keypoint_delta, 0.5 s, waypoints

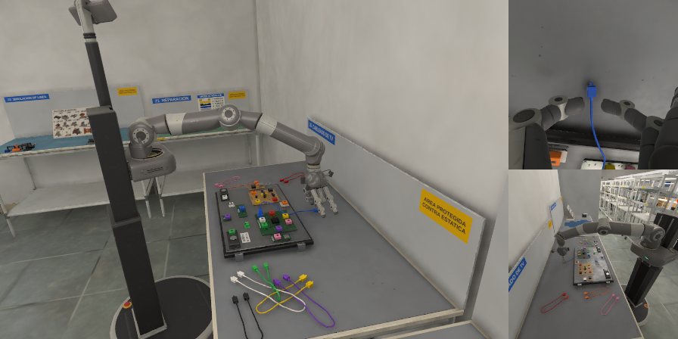R 239 701 1301, 2 100 -5, 35 -6 -93, 24, tips 0 -25 158, 30 125 156, 0 22 160, -30 125 157. Base. Camera 739, -2 36 93, 100 6 0

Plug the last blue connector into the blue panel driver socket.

R499531501499499502504498494t500499500i500499500m500501500r500499501 B500500500
